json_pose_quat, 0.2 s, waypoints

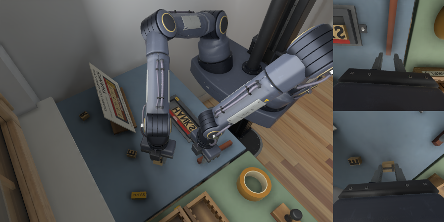R 568 35 61, 1 0 -100, -55 83 0, 33. L 441 131 53, 0 0 -100, 19 98 0, 31. Base. Camera 791 314 849, -40 -43 -81, -74 67 1
{"right": {"position": [0.568, 0.035, 0.061], "rotation": [0.005, -0.289, 0.957, -0.001], "gripper": 0.033}, "left": {"position": [0.441, 0.131, 0.053], "rotation": [0.001, -0.096, -0.995, 0.002], "gripper": 0.031}, "base": [0.000, 0.000, 0.000]}

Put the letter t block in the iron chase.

{"right": {"position": [0.539, 0.015, 0.080], "rotation": [0.000, -0.177, 0.984, -0.001], "gripper": 0.023}}
